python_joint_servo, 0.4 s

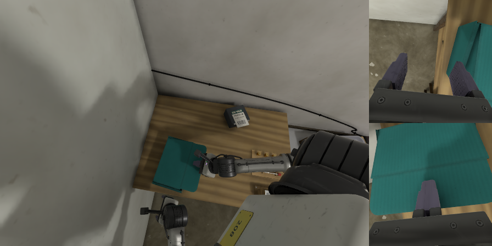R joints -29 35 -31 118 -8 -37 28, 243 -190 177, 59 27 -76, 42 -91 0, 0. L joints -17 7 -45 107 -28 -82 73, 238 56 153, 34 16 -93, 44 -90 0, 74. Torso joints 674. Base. Head -49 66. Camera 199 -45 980, 27 -31 -91, -75 -66 0
right.servo_j([-0.509, 0.618, -0.545, 2.064, -0.134, -0.649, 0.493])
right.gripper.move(0.000)
left.servo_j([-0.298, 0.129, -0.782, 1.863, -0.489, -1.433, 1.267])
left.gripper.move(0.074)
torso.move(0.674)
base.move(0.000, 0.000, 0.000)
head.move(-0.851, 1.151)

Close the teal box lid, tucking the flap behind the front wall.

right.servo_j([-0.503, 0.535, -0.539, 1.843, -0.201, -0.465, 0.494])
left.servo_j([-0.122, 0.130, -0.601, 1.766, -0.116, -1.503, 1.052])
left.gripper.move(0.094)
